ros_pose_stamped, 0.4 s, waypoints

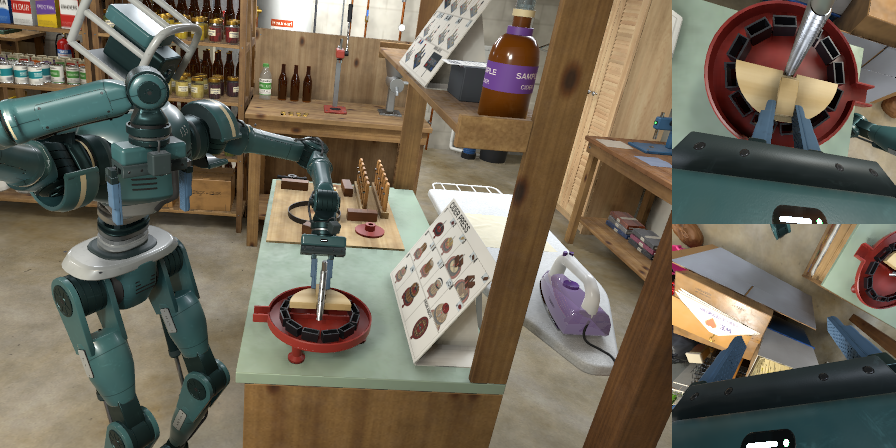R 373 -239 408, 0 0 -100, 26 97 0, 110. L 467 179 112, 32 -46 -83, -81 -59 1, 23. Base. Camera 1084 -808 798, -47 78 -41, 83 55 9
right_pose: {position: {x: 0.3726, y: -0.2390, z: 0.4085}, orientation: {x: -0.130, y: -0.991, z: 0.002, w: 0.001}}
right_gripper: {position: 0.1100}
left_pose: {position: {x: 0.4674, y: 0.1788, z: 0.1118}, orientation: {x: 0.852, y: -0.435, z: 0.259, w: 0.136}}
left_gripper: {position: 0.0234}
base: {forward: 0.0000, left: 0.0000, turn_left: 0.000}

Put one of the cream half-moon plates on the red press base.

right_pose: {position: {x: 0.3723, y: -0.2388, z: 0.4086}, orientation: {x: -0.130, y: -0.991, z: 0.002, w: 0.001}}
left_pose: {position: {x: 0.4666, y: 0.1794, z: 0.1023}, orientation: {x: 0.849, y: -0.440, z: 0.260, w: 0.135}}
left_gripper: {position: 0.0000}
base: {forward: 0.0001, left: -0.0001, turn_left: 0.000}
